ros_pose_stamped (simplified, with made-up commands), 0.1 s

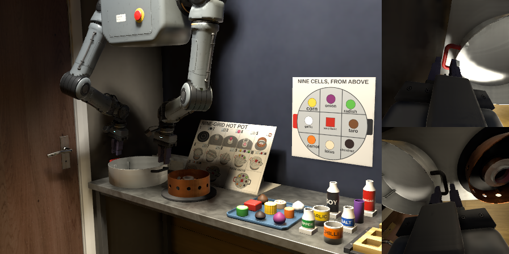R 193 139 125, 0 14 -99, -2 -99 -14, 23. L 197 465 124, 1 21 -98, -1 -98 -21, 24. Base. Camera -1079 -1147 540, 74 66 -15, 66 -75 -3
right_pose: {position: {x: 0.1928, y: 0.1387, z: 0.1250}, orientation: {x: -0.998, y: 0.010, z: 0.000, w: 0.069}}
right_gripper: {position: 0.0231}
left_pose: {position: {x: 0.1972, y: 0.4651, z: 0.1245}, orientation: {x: -0.994, y: 0.007, z: -0.002, w: 0.105}}
left_gripper: {position: 0.0244}
base: {forward: 0.0000, left: 0.0000, turn_left: 0.000}

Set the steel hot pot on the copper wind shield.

right_pose: {position: {x: 0.1921, y: 0.1412, z: 0.1110}, orientation: {x: -0.998, y: 0.010, z: 0.000, w: 0.069}}
left_pose: {position: {x: 0.1958, y: 0.4691, z: 0.1104}, orientation: {x: -0.994, y: 0.005, z: -0.002, w: 0.105}}
